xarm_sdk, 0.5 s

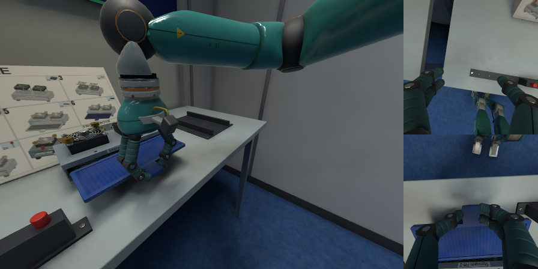R 422 -131 65, 3 1 -100, -19 98 1, 26, tips 0 -21 145, 12 21 146, -12 21 146. L 372 335 196, 28 7 -96, 30 -96 1, 98, tips 0 58 146, 12 -57 147, -12 -57 146. Base. Head -40 25. Camera 178 -60 250, 69 -59 -42, -65 -76 0
right.set_servo_cartesian([421.8, -131.5, 65.2, 179.6, 1.8, -169.3])
right.set_gripper_position(173)
right.move_thumb(0.0, -21.4, 144.7)
right.move_index(11.5, 21.4, 146.2)
right.move_middle(-11.5, 21.4, 146.4)
left.set_servo_cartesian([372.0, 335.3, 196.0, 179.3, -16.5, 17.4])
left.set_gripper_position(661)
left.move_thumb(0.0, 58.3, 145.5)
left.move_index(11.5, -57.0, 146.6)
left.move_middle(-11.5, -57.0, 146.5)
base.move(0.0, 0.0, 0.0)
head.move(-40.3, 25.0)

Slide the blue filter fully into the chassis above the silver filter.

right.set_servo_cartesian([433.6, -128.1, 63.7, 178.3, 1.4, -169.9])
right.set_gripper_position(73)
right.move_thumb(0.0, 3.6, 133.7)
right.move_index(11.5, 0.5, 138.4)
right.move_middle(-11.5, 1.7, 138.7)
left.set_gripper_position(668)
left.move_thumb(0.0, 58.8, 145.4)
left.move_index(11.5, -57.6, 146.4)
left.move_middle(-11.5, -57.7, 146.3)
base.move(0.1, -0.1, 0.0)
